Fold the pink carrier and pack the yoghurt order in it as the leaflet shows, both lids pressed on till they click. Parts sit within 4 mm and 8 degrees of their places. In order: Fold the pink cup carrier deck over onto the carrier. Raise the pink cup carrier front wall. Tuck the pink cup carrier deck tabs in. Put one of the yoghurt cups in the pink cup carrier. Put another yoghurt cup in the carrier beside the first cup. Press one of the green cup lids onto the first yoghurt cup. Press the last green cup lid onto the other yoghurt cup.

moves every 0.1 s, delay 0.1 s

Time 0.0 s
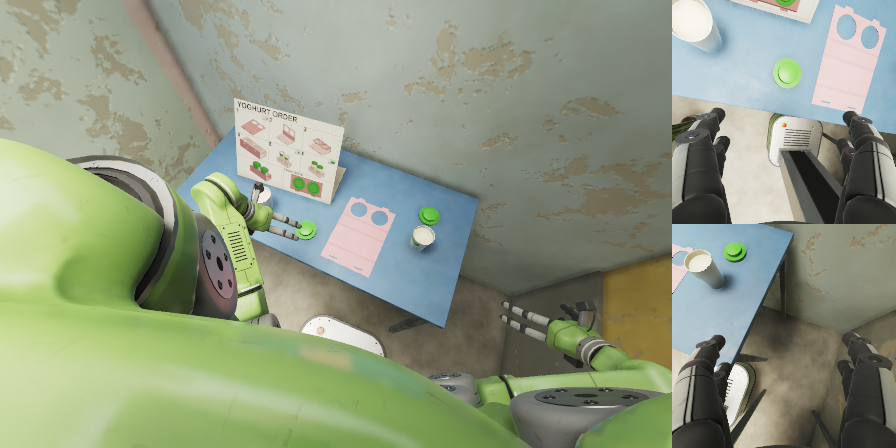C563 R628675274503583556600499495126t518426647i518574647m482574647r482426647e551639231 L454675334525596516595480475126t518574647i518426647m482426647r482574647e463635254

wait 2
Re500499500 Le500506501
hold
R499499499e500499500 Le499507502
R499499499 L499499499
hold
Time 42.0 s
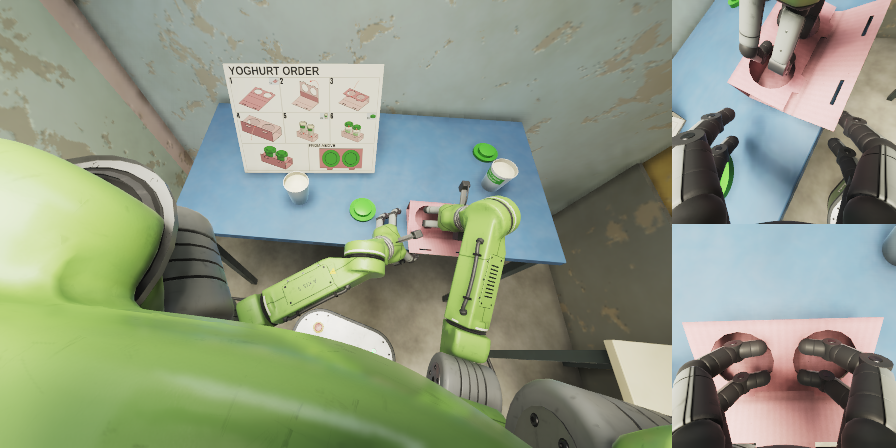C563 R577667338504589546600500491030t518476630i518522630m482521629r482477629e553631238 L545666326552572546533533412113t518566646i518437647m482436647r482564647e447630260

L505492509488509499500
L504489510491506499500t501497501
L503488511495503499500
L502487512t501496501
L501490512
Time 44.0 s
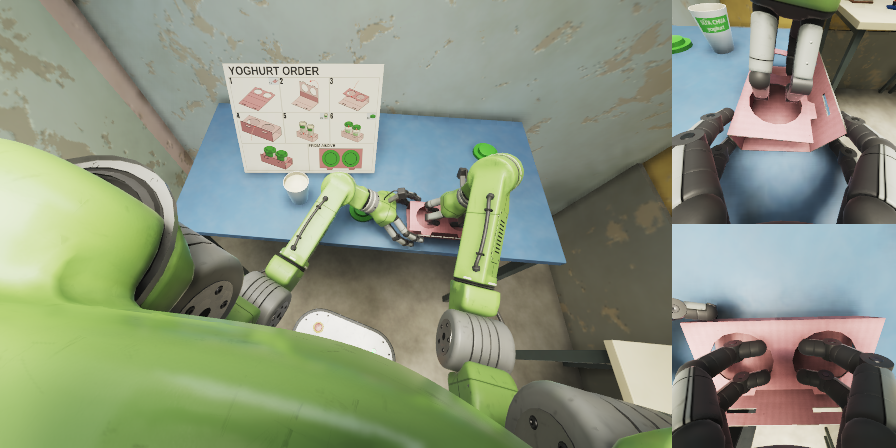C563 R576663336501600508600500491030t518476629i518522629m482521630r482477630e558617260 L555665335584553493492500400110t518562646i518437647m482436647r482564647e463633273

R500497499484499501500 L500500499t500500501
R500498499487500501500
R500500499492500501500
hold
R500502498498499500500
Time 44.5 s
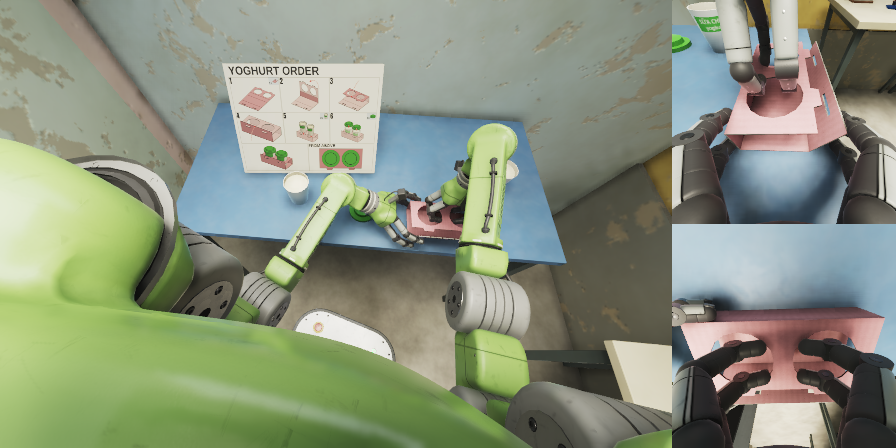C563 R576661336499599488600500491030t518476629i518522629m482521630r482477630e560609269 L555665335584553493492500400112t518564647i518436646m482436647r482564647e463633273

hold
R500503498
hold
Lt501498500
hold
L500500500t500499500m500503500r500497500
R500504498500500500500i500498501m500496498 L500500502m500508500r500491500
L500500503t499500500m500512500r500488500
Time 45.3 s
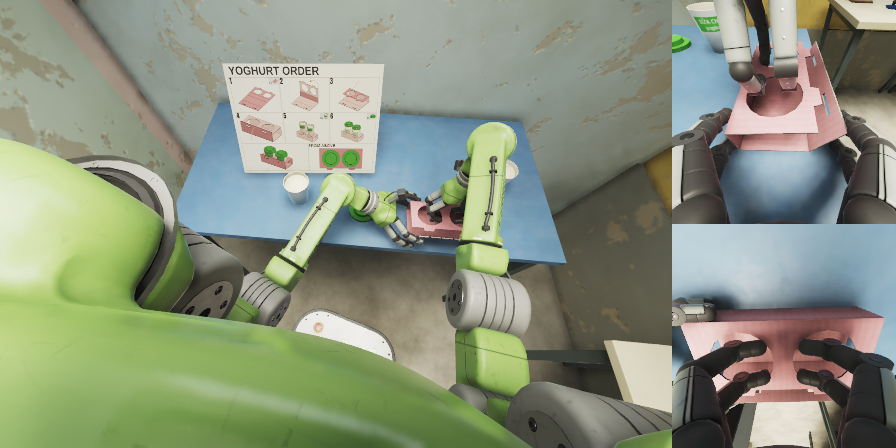C563 R576661336499599487600499491030t518476629i518522629m482521630r482477630e560610269 L555665335584553493492500400112t519564647i518436646m482437647r482562647e463633273

L500500504t500497501i500504501m500501501r500498501
R500504499500499500500 L500500504t500492502i500509502m500504502r500497502
R500504498501499500500 L500500503t500487502i500515502m500509502r500492502
R500504498502500500500 L500500503i500514501m500513501r500489501
R500505498503500500500 Lt500491500i500512500m500513500r500489500
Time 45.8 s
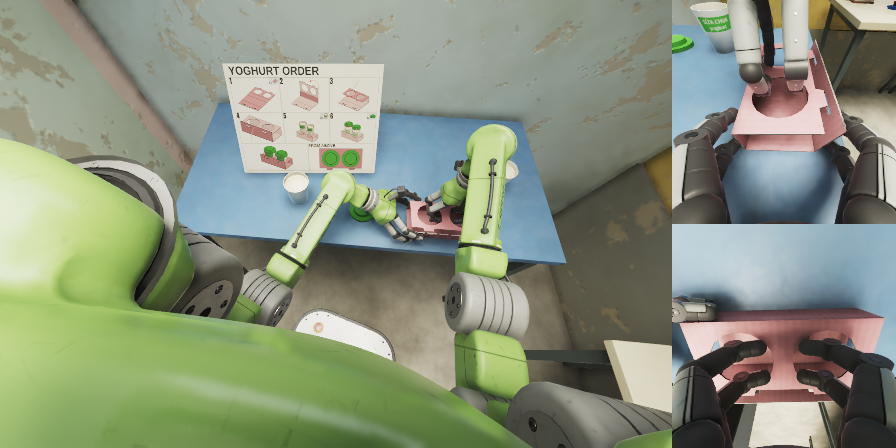C563 R576661336500600490600499491030t518476629i518522629m482521630r482477630e559611267 L555665337584553493492500400096t519557648i518445648m482445648r482551648e464632275

R500505498504499500500 L500500501t500492500i500511500m500512500r500490499
R500506497504499500500 L500500501m500510500
R500506497503500500500
R500507497503500500500
R500508497504499500500m500497499
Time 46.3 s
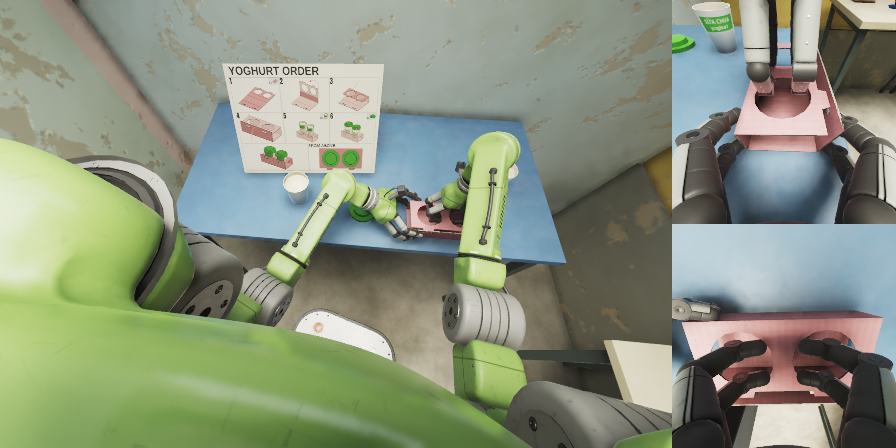C563 R576662336500600499600500491030t518476630i518522630m482521629r482477629e559614264 L555665338584553493492500400094t519557647i518447648m482447648r482551647e464632275

R500508497505499499500
R500506498505500499500
R500507498504500500500 Lt500495500r500489500
R500507498503499500500
R500507498502499500500 Lm500510500
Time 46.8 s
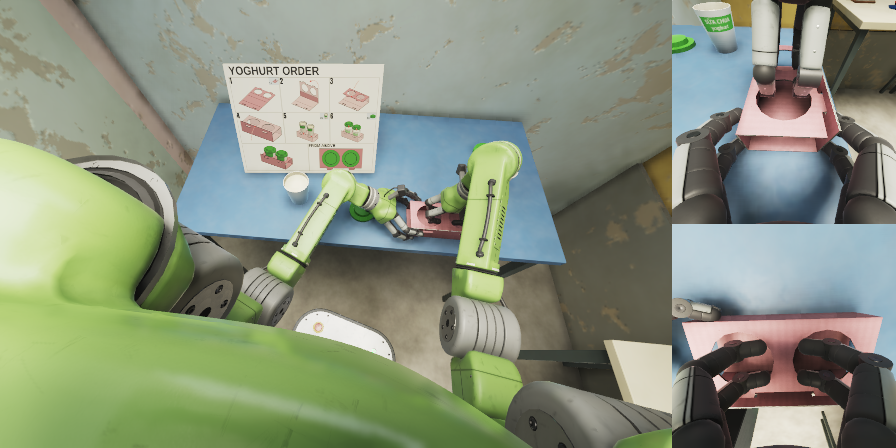C563 R576663336501600507600500491030t518476630i518522630m482521628r482477628e558617259 L555665338584553493492500400090t519554647i518448648m482448648r482551647e464632276

hold
Ri500497499
Rm500497501
Lt500492501i500513500m500514500r500484500
R500506498498499500500 Lt500483500i500527498m500527498r500471497
R500506498496499500500r500504501 Lt500477499i500536496m500536496r500462495
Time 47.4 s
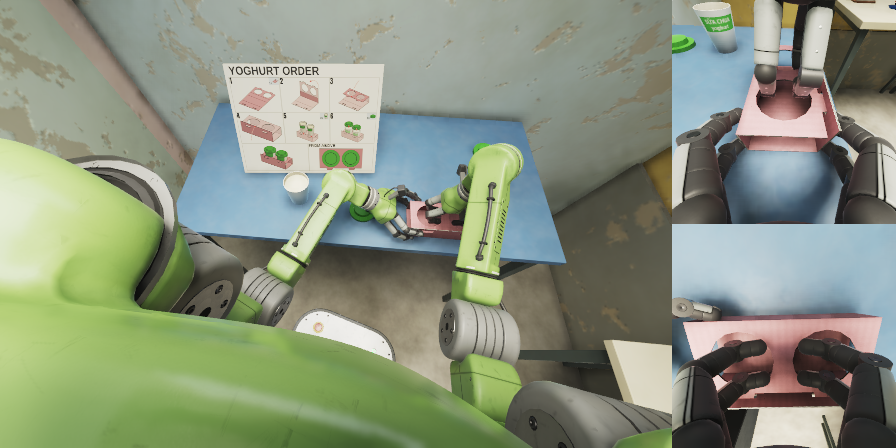C563 R576663336501600507600500491030t518476630i518522630m482521628r482477628e558617259 L555665338584553493492500400087t519552647i518449648m482449648r482550647e464632275

R500505499496500500500 Lm500537495r500462494e501508502
R500505499497500501500 L500499500i500535496r500462494
Lt500480499r500461494
R500505499499499500500
hold
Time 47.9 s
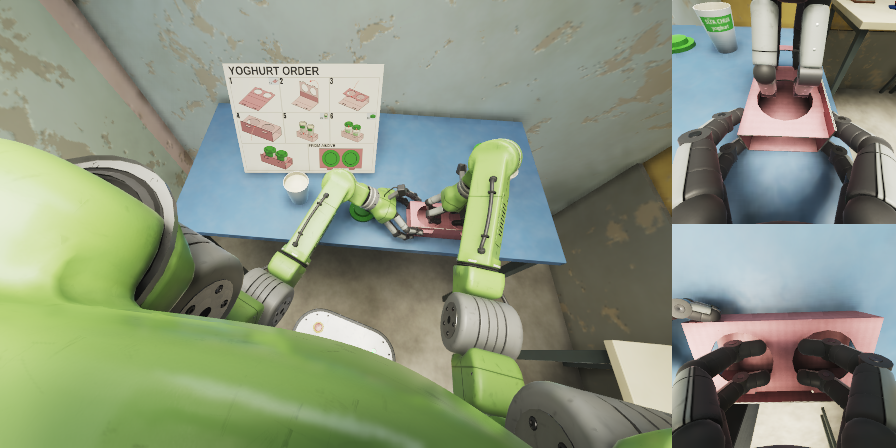C563 R576662336500600502600500491030t518476630i518522629m482521629r482477629e558616261 L555665338584553493492500400084t518550647i518450648m482450648r482550647e464633276

Lt500481499i500534496m500535496r500463495
hold
Lt501482499i500532496m500533496r500464495
Lt500486500i500524498m500525498r500472498
R500504499 L499499500t500495500i500508500m500509500r500491500
R500502499501500500500 L497498500t500501500i500499500m500499500r500501500
R500501499 L491493500t500501500i500499500m500499500r500501500
R500500498500499500500e500500499 L483487501t500502500i500499500m500499500r500501500e496502496
Re500501501 L477481505500499503500t500502500i500498500m500498500r500502500
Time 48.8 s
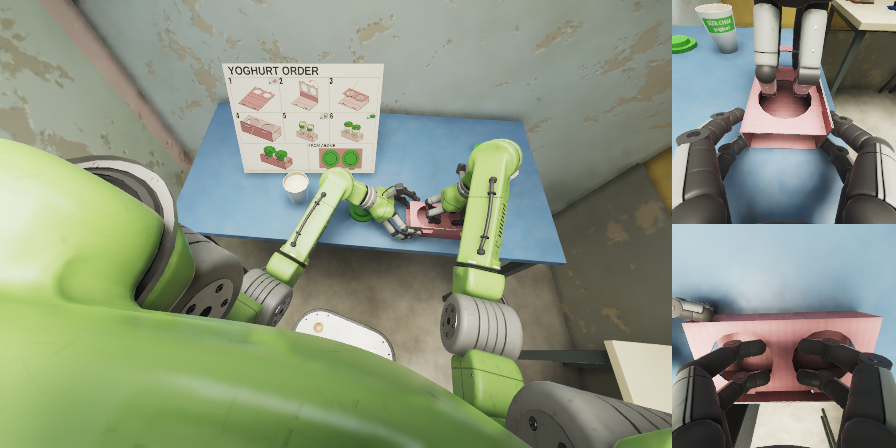C563 R576662336500600503600500491030t518475630i518522630m482521629r482477629e558615261 L552662338584553493492500400088t518552647i518448648m482448648r482552647e463633274

R500500500t500501499 L476479509500497507500t500507500i500494500m500494500r500506500
R501500506 L478476516500495511500t500512499i500488500m500488500r500512500
R502500513 L480477520500494514500t500516499i500483499m500483499r500516499
R502500522 L483478520500494515500t500514500i500484499m500485499r500516499
R502500528 L485481518500494514500m500490499
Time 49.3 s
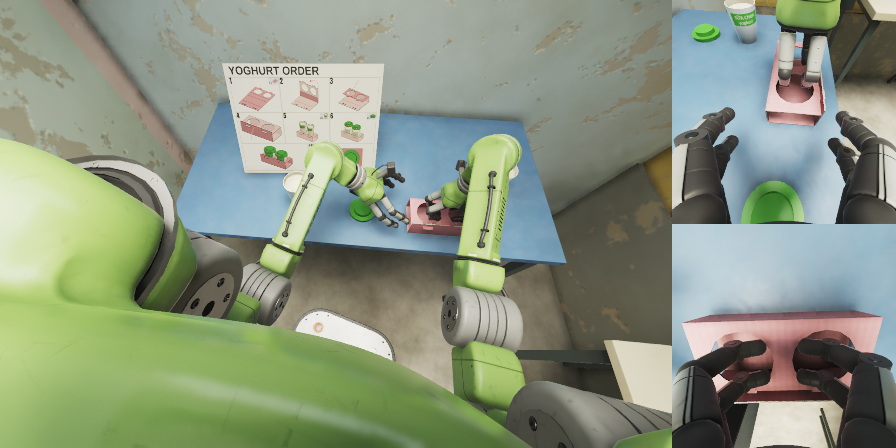C563 R577662343500600502600500492030t518475630i518522630m482521629r482477629e559614266 L539650347571570501502499400126t518573647i518428647m482428647r482572647e464628278

R503500532 L487485514501496511500
R503500533 L490489510501497508500t501500500
R502500532 L495494505
R502500529
R502500524 L500499499
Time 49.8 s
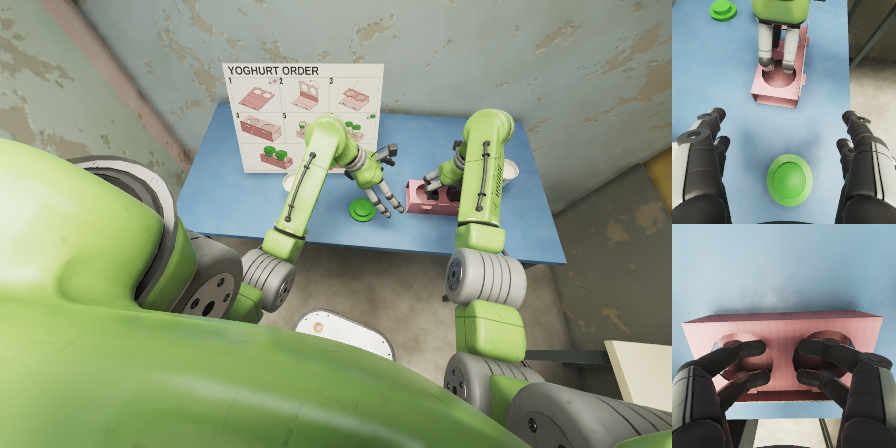C563 R578662358500600502600500492030t518475630i518521630m482521629r482477629e562608282 L536647351564577504505500400126t519573647i518426647m482426647r482574647e466624282

R501500518
R501500509
hold
R500500499
hold
hold
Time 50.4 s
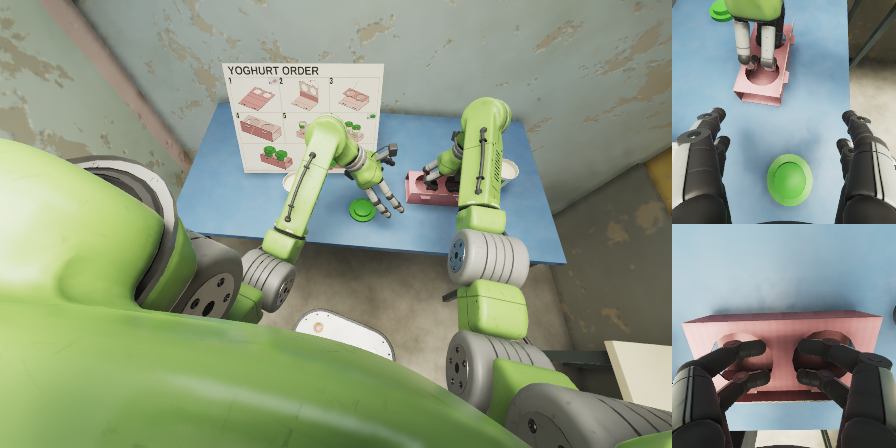C563 R578662363500600503600500492030t518475630i518522630m482521629r482477629e562606286 L536647351564576504505500400126t519573647i518426647m482426647r482574647e466624282

Rt500501500i500499500m500499500r500502500
Rt500500499i500499500m500499500r500501500
Rt500499500i500501500m500501500r500499500
Rt500498500i500502500m500502500r500498500
Rt500497500i500503500m500503500r500497500
Rt500496500i500504500m500504500r500496500
Rt500493502i500509502m500510502r500491503
Rt500493503i500509503m500510503
Ri500507503m500508503r500494503
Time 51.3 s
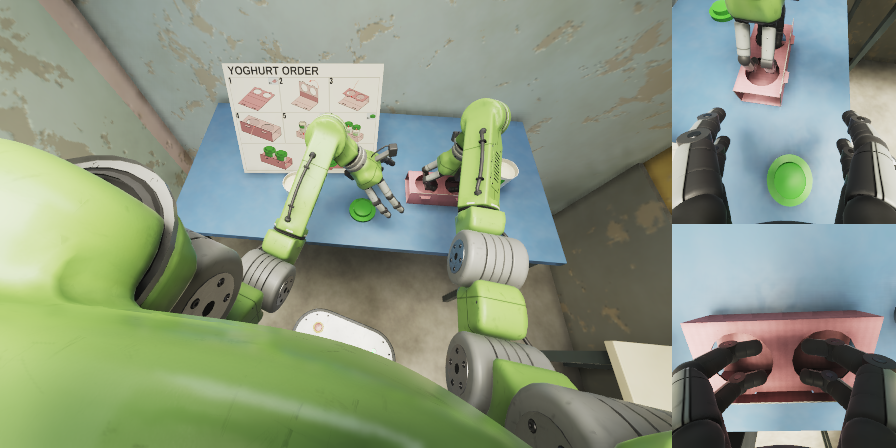C563 R578662363500600503600500492044t518469631i518528631m482528630r482470631e562606286 L536647351564576504505500400126t519573647i518426647m482426647r482574647e466624282

Rm500504502
R500496499t500500501i500502501
R500490499e500498502
R500483499e501495502
R500478500e501492504
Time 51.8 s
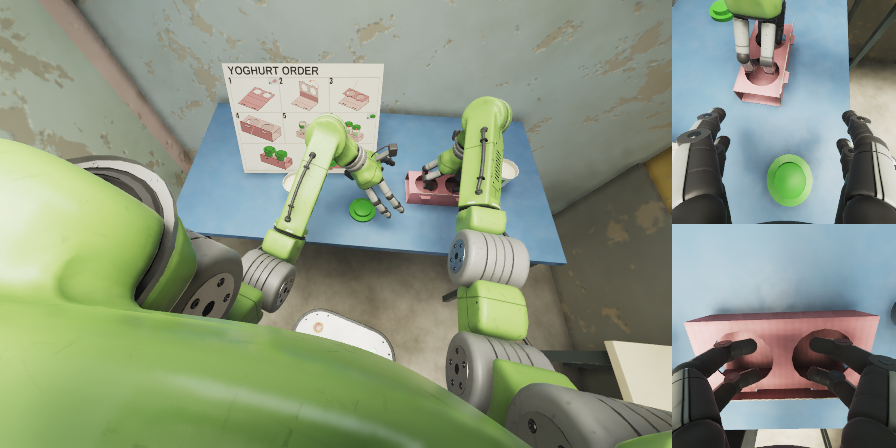C563 R578660363500600503600500492052t518466633i518534633m482534633r482466633e562605286 L536646351564576504505500400126t519573647i518426647m482426647r482574647e466624282

R500475504503500500500
R500477511508500499500
R501480516511500499500
R501483519513499499500
R501486519513499499500
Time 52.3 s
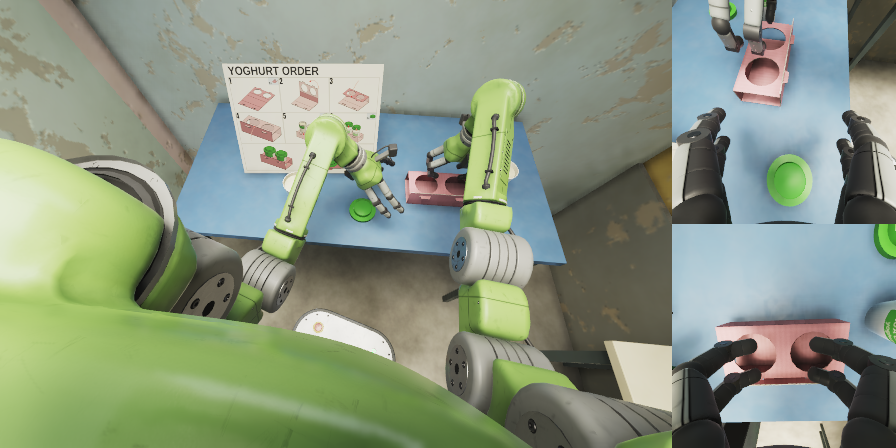C563 R579649368501599514600500492052t518466633i518534633m482534633r482466633e562604286 L536647351564576504505500400126t519573647i518426647m482426647r482574647e466624282

R501490517512499499500
R500492513510500499500
R500493509507500499500
R500495505505500500500
hold
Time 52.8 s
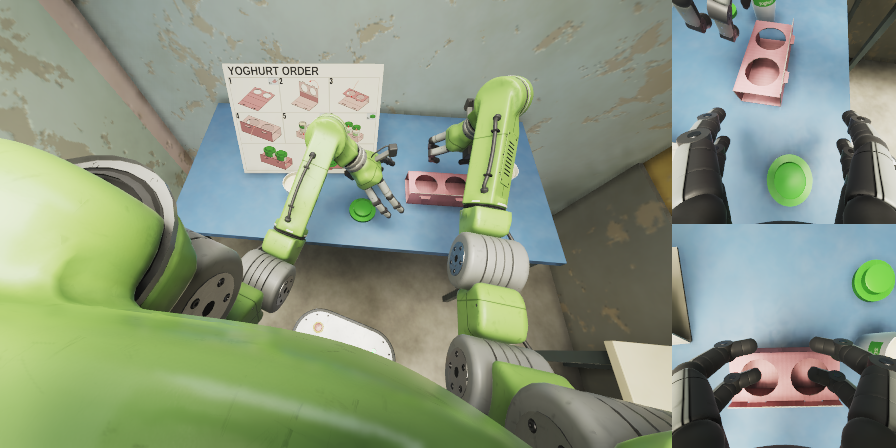C563 R579644377502595532600500493052t518466633i518534633m482534633r482466633e562607284 L536647351564576504505500400126t519573647i518426647m482426647r482574647e466624282

hold
hold
Rt500499502i500502502m500502502r500498502
Rt500491508i500511508m500511509r500489509
Rt500479512i500525513m500525513r500475513
Rt500471511i500531511m500531511r500469511
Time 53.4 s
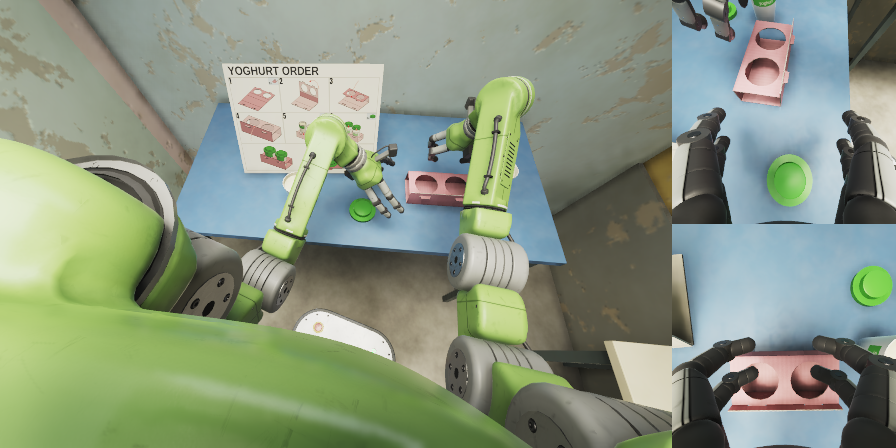C563 R579644377502594533600500493075t518455642i518546642m482546642r482454642e562607284 L536647351564576504505500400126t519573647i518426647m482426647r482574647e466624282

Rt500474506i500526505m500526505r500474505
Rt500481500i500515500m500515500r500484500
hold
Rt500496499
Ri500501500
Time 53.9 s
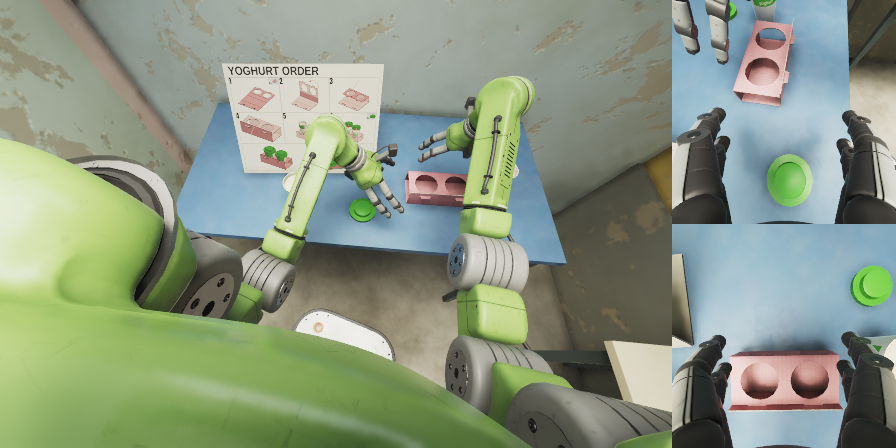C563 R579644377502595533600500493126t518426646i518573647m482573646r482426646e562607284 L536647351564576504505500400126t519573647i518426647m482426647r482574647e466624282

Rm500501500
R506498496t500509500i500494500m500494500r500506500
R518495492501502499500t500513500i500488500m500488500r500512500
R531491487502504499500t500511500i500489500m500488500r500512500
R541489483503506499500t500508500i500489500m500489500r500511500
